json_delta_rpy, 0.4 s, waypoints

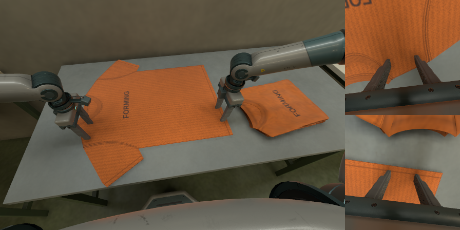R 501 -292 821, 0 0 -100, -100 -1 0, 64. L 494 313 820, 0 0 -100, -100 -1 0, 66. Base. Head -8 55. Camera 126 -10 1394, 56 -8 -82, -14 -99 0

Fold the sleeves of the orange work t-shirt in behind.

{"right": {"position": {"x": -0.2, "y": 0.2, "z": -5.7}, "rotation": {"roll": 0.0, "pitch": 0.0, "yaw": 0.1}}, "left": {"position": {"x": -0.1, "y": 0.5, "z": -5.8}}, "base": {"forward": 0.0, "left": 0.1, "turn_left": 0.0}}
